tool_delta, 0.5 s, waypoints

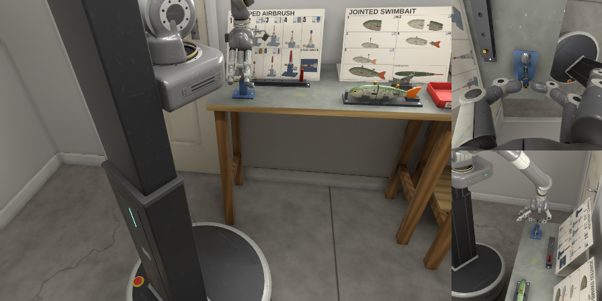R 33 544 1207, -1 100 -4, -17 -4 -98, 16, tips 0 -21 158, 30 121 161, 0 18 160, -30 120 161. Base. Camera 1471, -4 62 79, 100 7 0

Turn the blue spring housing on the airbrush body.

R499500500500496606499t500500500i500504496m500501500r500503498 B501500500
